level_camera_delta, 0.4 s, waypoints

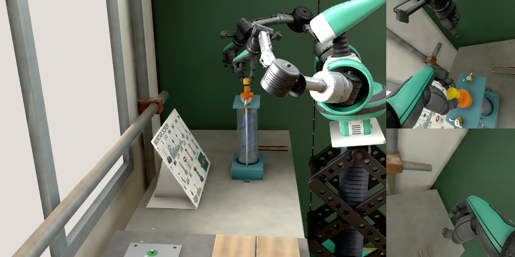R 149 394 2010, -1 100 0, -48 0 88, 16, tips 15 25 125, 15 69 125, 6 44 74, -10 40 66, -21 39 59. L 199 390 1751, 1 100 0, 58 0 -81, 22, tips 15 -28 124, 24 -65 126, 6 -65 125, -10 -42 56, -22 -42 51. Base. Camera 795, -2 32 95, 100 5 0

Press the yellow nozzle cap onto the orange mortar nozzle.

R500500500500500500499t500500500i500500500m500500500r500500500l500500500 L500510500500500500485t502482495i499510498m500509497r500500500l500500500 B500500500
